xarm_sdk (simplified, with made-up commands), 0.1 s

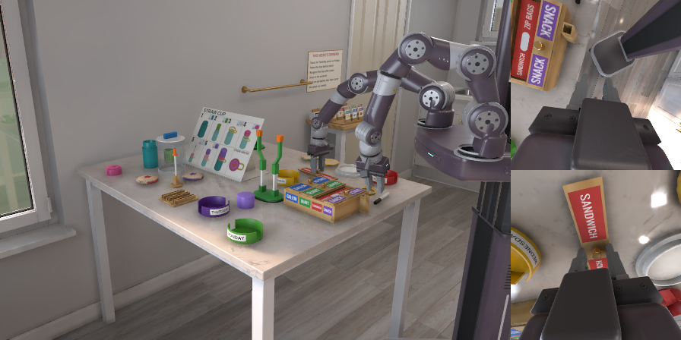R 443 -511 911, 0 -1 -100, -77 -64 0, 38. L 310 37 1032, -25 -32 -91, -81 59 1, 31. Base. Camera 669 1447 1555, 3 -95 -32, -100 -3 0
right.set_servo_cartesian([443.1, -511.2, 910.6, 179.8, -0.2, -50.3])
right.set_gripper_position(343)
left.set_servo_cartesian([309.7, 36.5, 1031.6, 179.6, -24.0, -126.1])
left.set_gripper_position(279)
base.move(0.0, 0.0, 0.0)

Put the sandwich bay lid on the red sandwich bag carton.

right.set_servo_cartesian([442.7, -511.0, 908.7, 179.8, -0.3, -50.3])
left.set_servo_cartesian([309.4, 37.0, 1031.6, 179.6, -24.1, -126.1])
base.move(-0.2, 0.0, 0.0)
